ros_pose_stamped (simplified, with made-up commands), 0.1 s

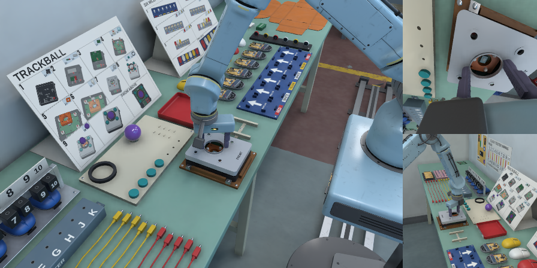R 516 134 61, 0 0 -100, -87 -50 0, 55. Camera 218 754 680, 34 -68 -65, -90 -44 0
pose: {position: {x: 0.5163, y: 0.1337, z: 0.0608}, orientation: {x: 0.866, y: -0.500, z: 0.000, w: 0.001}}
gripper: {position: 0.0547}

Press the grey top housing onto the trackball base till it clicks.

pose: {position: {x: 0.5164, y: 0.1337, z: 0.0558}, orientation: {x: 0.866, y: -0.500, z: -0.002, w: 0.005}}
gripper: {position: 0.0451}
